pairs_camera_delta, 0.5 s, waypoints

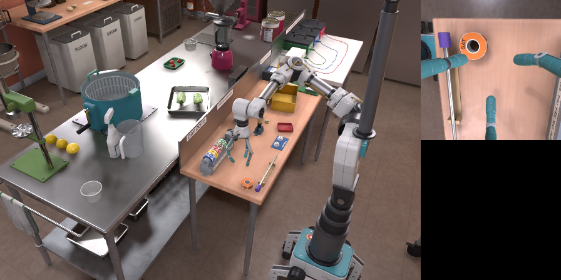R 157 101 1769, 4 86 51, -53 -41 74, 72, tips 0 -43 199, 36 21 199, -37 22 199. Base. Camera 1318, 1 -78 -63

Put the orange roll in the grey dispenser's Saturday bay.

position x=+24 y=+72 z=-5 rotation rx=+7.1 ry=+16.4 rz=-5.2 grip=+1 thumb thumb_x=+0 thumb_y=+0 thumb_z=+0 index index_x=+0 index_y=+0 index_z=+0 middle middle_x=+0 middle_y=-1 middle_z=+0 | base forward=+0 left=+0 turn_left=+0.0
